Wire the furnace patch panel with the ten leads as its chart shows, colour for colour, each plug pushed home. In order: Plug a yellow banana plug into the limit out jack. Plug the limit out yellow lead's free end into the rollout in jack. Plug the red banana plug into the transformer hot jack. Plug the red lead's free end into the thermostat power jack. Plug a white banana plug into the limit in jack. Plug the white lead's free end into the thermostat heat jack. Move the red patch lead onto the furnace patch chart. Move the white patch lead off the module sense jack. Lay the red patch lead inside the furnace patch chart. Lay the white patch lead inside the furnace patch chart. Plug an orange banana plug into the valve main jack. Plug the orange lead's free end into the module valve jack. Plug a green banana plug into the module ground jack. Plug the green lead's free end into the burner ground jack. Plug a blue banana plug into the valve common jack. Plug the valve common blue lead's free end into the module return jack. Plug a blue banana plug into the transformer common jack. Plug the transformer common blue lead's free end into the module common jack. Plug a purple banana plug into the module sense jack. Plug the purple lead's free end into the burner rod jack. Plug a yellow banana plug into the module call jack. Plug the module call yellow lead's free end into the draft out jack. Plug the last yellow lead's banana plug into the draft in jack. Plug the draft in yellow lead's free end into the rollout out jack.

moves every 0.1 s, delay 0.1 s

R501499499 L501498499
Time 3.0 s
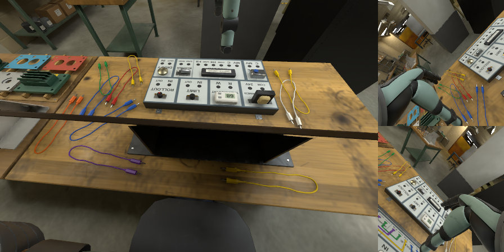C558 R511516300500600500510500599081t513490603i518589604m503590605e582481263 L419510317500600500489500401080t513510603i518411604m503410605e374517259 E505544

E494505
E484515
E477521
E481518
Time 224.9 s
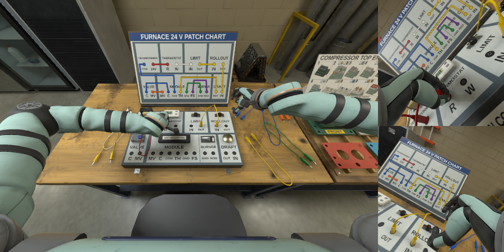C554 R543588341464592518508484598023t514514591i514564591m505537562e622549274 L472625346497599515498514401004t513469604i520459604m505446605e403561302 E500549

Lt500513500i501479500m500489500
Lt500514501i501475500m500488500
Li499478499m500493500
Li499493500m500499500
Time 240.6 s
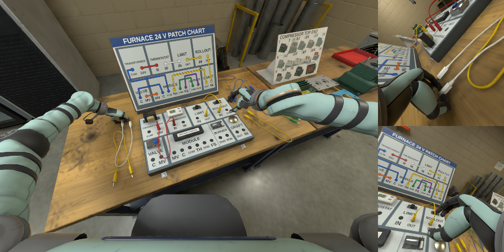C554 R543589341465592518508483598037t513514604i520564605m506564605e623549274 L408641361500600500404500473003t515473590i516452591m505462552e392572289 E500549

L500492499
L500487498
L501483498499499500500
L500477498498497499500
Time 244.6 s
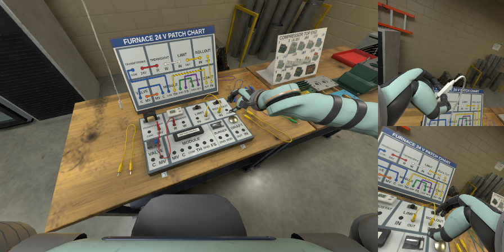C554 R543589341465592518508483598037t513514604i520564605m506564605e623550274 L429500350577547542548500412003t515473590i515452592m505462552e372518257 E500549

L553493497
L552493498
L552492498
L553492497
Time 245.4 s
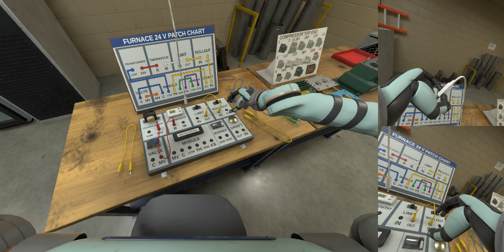C554 R543589341465592518508483598037t513514604i520564605m506564605e622549274 L474495348577547543548500412003t515473590i515452592m505462552e390509283 E500549

L497499498
hold
hold
L517497499
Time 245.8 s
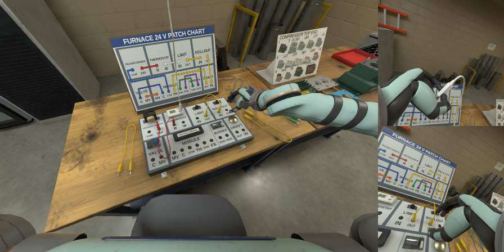C554 R543589341465592518508483598037t513514604i520564605m506564605e623549274 L475495348578547543548500412003t515473590i515452592m505462552e391509284 E500549

L533495498
L530495498
L518496498
L507497498500500500500
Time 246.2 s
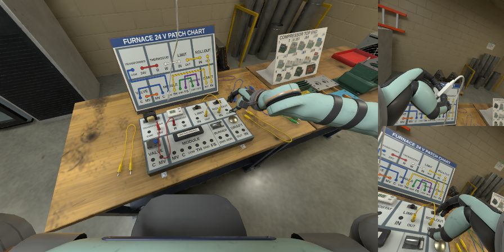C554 R543589341465592518508483598037t513514604i520564605m506564605e622549274 L485494348577547542548500412003t515473590i515452592m505462552e398506288 E500549

hold
hold
hold
hold
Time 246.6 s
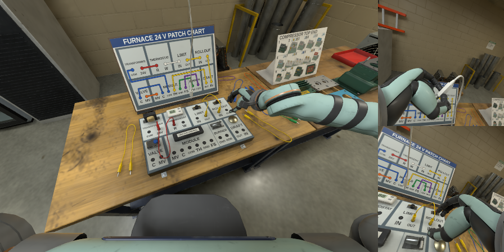C554 R543589341465592518508483598037t513514604i520564605m506564605e622549274 L487493348577547542548500412003t515473590i515452592m505462552e400505289 E500549

hold
hold
hold
Lt500492497i501507496
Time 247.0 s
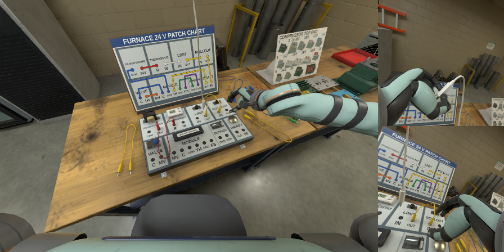C554 R543589341465592518508483598037t513514604i520564605m506564605e622549274 L487493348577547542548500412003t515473590i515452592m505462552e400505289 E500549

hold
hold
hold
hold
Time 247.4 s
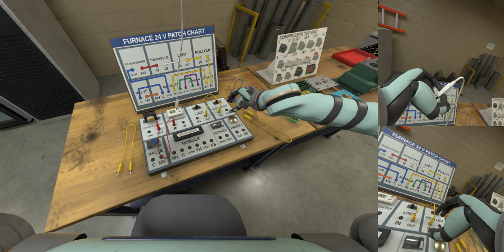C554 R543589341465592518508483598037t513514604i520564605m506564605e622549274 L487493348577547542548500412003t514473591i515452591m505462552e400505289 E500549

hold
hold
B500501501
B497503509
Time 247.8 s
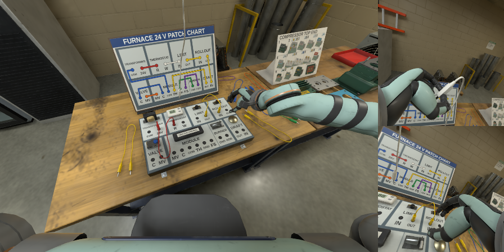C554 R543589341465592518508483598037t513514604i520564605m506564605e622549274 L487493348577547542548500412003t514473591i515453591m505462552e400505289 E500549

B492507524
B487512540
B484516553
B481519561
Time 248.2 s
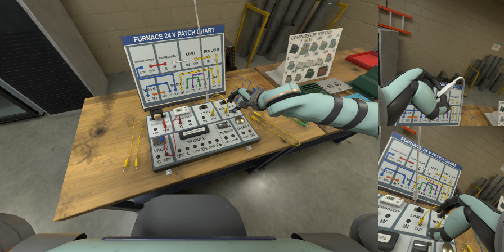C554 R543589341465592518508484598037t513514604i520564605m506564605e621549273 L486493348577547542548500412003t514473591i515453591m505462552e398505288 E500549

B479520564
B480519561
B483516553
B488512541
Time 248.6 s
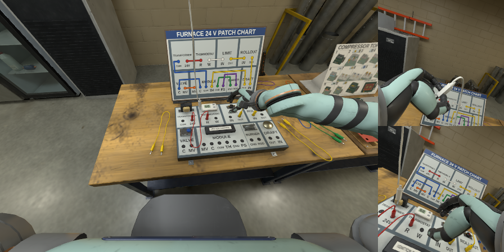C554 R544589341466592518507483598037t513514604i520564605m506564605e624549274 L487493348578547542548500412002t514473591i515453591m505462552e401505289 E500549

B493507526
hold
hold
hold
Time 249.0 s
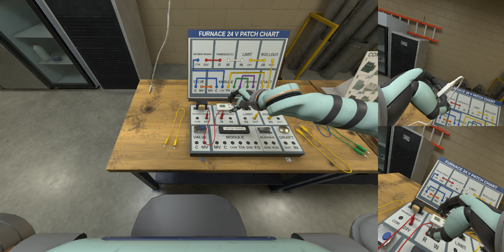C553 R544589342466592518508483598037t513514604i520564605m506564605e623550275 L487493348578547542548500412002t514473591i515453591m505462552e401505290 E500549

hold
hold
L497498496
hold
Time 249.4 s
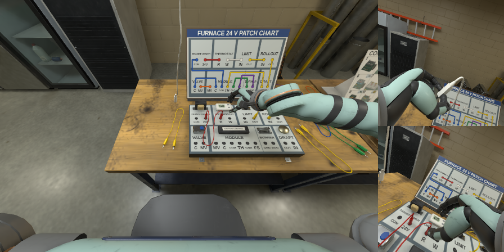C554 R543589341465592518508483598037t513514604i520564605m506564605e622549274 L487493348577547542548500412002t514473591i515453591m505462552e400505289 E500549

hold
hold
hold
hold
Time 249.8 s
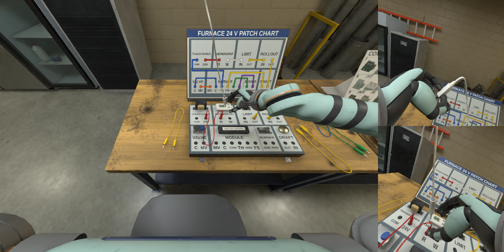C554 R543589341465592518508483598037t513514604i520564605m506564605e622549274 L487493348577547542548500412002t514473591i515453591m505462552e400505289 E500549

hold
hold
Lt502492496i501506498
hold
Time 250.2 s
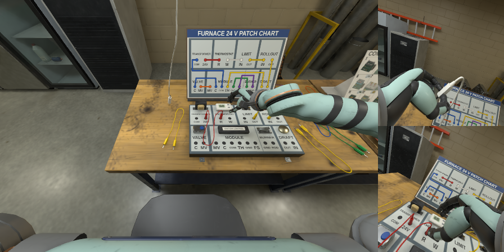C554 R543589341465592518508483598037t513514604i520564605m506564605e622549274 L487493348577547542548500412002t514473591i515453591m505462552e400505289 E500549

hold
hold
hold
hold
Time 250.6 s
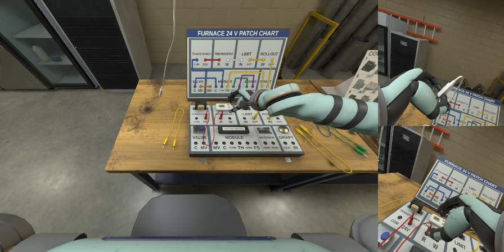C554 R543589341465592518508483598037t513514604i520564605m506564605e622549274 L487493348577547542548500412003t515473591i515452592m505462552e400505289 E500549

hold
hold
hold
hold
